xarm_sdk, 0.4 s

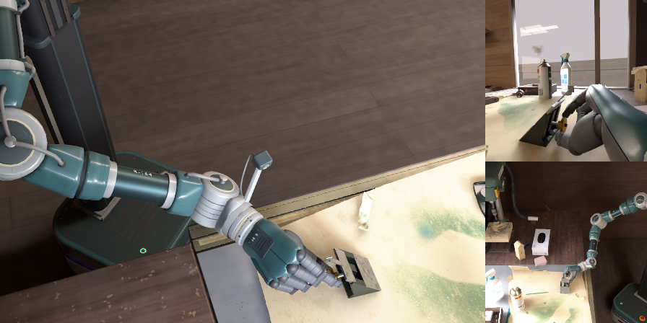R 680 -279 36, 84 17 -51, 49 -65 58, 14, tips 14 27 124, 16 66 125, 6 45 63, -10 43 56, -22 42 51. Camera 723 -685 810, -27 55 -79, 89 45 1
arm.set_servo_cartesian([679.8, -278.8, 36.2, 131.3, -38.8, 72.3])
arm.set_gripper_position(120)
arm.move_thumb(13.8, 26.6, 124.4)
arm.move_index(15.7, 65.9, 125.3)
arm.move_middle(6.3, 44.6, 62.9)
arm.move_ring(-10.1, 43.3, 55.8)
arm.move_little(-21.9, 41.9, 51.2)

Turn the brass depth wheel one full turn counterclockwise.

arm.set_servo_cartesian([680.9, -279.8, 36.0, 163.1, -48.9, 49.9])
arm.set_gripper_position(168)
arm.move_thumb(14.4, 22.6, 124.4)
arm.move_index(15.7, 69.9, 125.3)
arm.move_middle(6.3, 42.9, 70.9)
arm.move_ring(-10.1, 41.6, 60.6)
arm.move_little(-21.4, 40.1, 54.9)
